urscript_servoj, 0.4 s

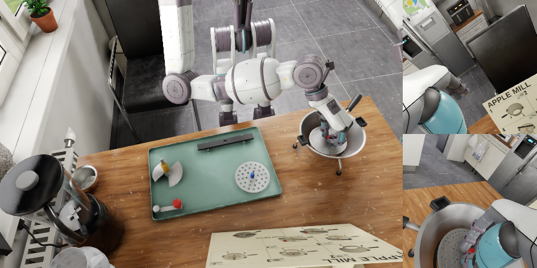R joints 32 11 -62 112 5 -81 39, 463 199 852, 0 2 -100, 87 49 1, 2, tips 21 47 153, 34 67 154, 9 72 154. L joints 62 29 -31 101 33 -99 33, 770 184 1175, 0 0 -100, -100 0 0, 119, tips 22 14 152, 30 -130 154, 6 -130 154. Torso joints 560. Camera 962 -180 1645, -59 -5 -81, 8 99 -12
servoj([0.5576, 0.1953, -1.0822, 1.9575, 0.0791, -1.4202, 0.6725]) # right
rq_move(251) # right
set_thumb([0.021, 0.047, 0.153]) # right
set_index([0.034, 0.067, 0.154]) # right
set_middle([0.009, 0.072, 0.154]) # right
servoj([1.0784, 0.5045, -0.5440, 1.7556, 0.5773, -1.7192, 0.5692]) # left
rq_move(0) # left
set_thumb([0.022, 0.014, 0.152]) # left
set_index([0.030, -0.130, 0.154]) # left
set_middle([0.006, -0.130, 0.154]) # left
set_torso([0.560])

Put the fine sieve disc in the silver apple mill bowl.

servoj([0.5372, 0.2035, -1.0932, 1.9182, 0.0597, -1.3608, 0.6790]) # right
rq_move(255) # right
set_thumb([0.020, 0.057, 0.150]) # right
set_index([0.033, 0.064, 0.153]) # right
set_middle([0.009, 0.066, 0.152]) # right
servoj([1.0772, 0.5044, -0.5446, 1.7544, 0.5772, -1.7183, 0.5690]) # left
